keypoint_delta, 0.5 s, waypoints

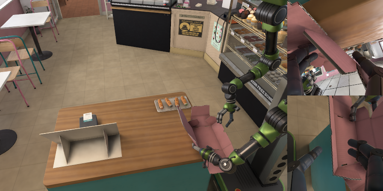R 489 1047 1006, -43 66 -62, -80 -60 -8, 55, tips 0 -37 146, 12 35 146, -12 35 147. L 307 1082 843, -9 52 85, -93 -35 11, 75, tips 0 47 145, 12 -45 147, -12 -45 147. Base. Camera 1123, -3 62 79, 100 4 0

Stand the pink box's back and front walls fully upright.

R498503497505503499496498499t500499500i500500500m500500500 L505509504493493501503503499t500500500i500487500m500500500 B500500500
